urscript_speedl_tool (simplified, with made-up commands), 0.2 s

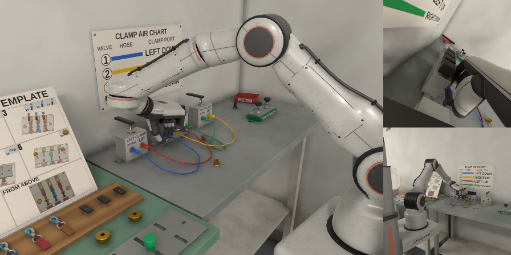R -78 452 1014, 16 96 23, 64 -28 71, 0, tips 19 55 153, 26 81 156, 9 64 89, -14 61 79, -31 59 72. Base. Camera 479, 0 38 93, 100 0 0

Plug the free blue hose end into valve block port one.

speedl(in_tool([-0.050, 0.005, 0.005, 0.00, 0.00, 0.00]), a=5)
rq_move(255)
set_thumb([-0.034, -0.094, 0.060])
set_index([-0.024, 0.093, 0.068])
set_middle([0.000, 0.000, 0.000])
set_ring([0.000, 0.000, 0.000])
set_little([0.000, 0.000, 0.000])
set_base([0.000, 0.000, 0.00])
